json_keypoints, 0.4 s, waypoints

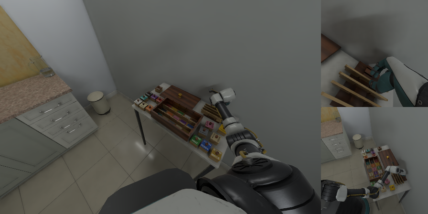R 448 -665 75, 0 0 -100, 48 -88 0, 13, tips 15 33 124, 24 61 125, 7 60 125, -10 41 66, -21 39 59. Base. Camera 66 -35 699, 63 -23 -74, -35 -94 0
{"arm": {"points": [448.7, -665.4, 194.5, 440.5, -651.0, 74.5, 456.4, -679.7, 74.5], "thumb": [14.8, 32.8, 123.9], "index": [23.7, 60.8, 124.8], "middle": [6.9, 60.3, 124.9], "ring": [-9.9, 40.5, 66.0], "little": [-21.5, 39.2, 59.3]}, "base": [0.0, 0.0, 0.000]}

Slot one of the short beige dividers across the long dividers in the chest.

{"arm": {"points": [448.8, -665.4, 166.1, 440.6, -652.0, 46.0, 456.5, -680.1, 46.1], "thumb": [14.7, 32.9, 123.9], "middle": [6.8, 60.2, 124.5], "ring": [-10.0, 40.8, 65.5], "little": [-21.1, 38.9, 59.7]}, "base": [0.2, 0.1, 0.000]}
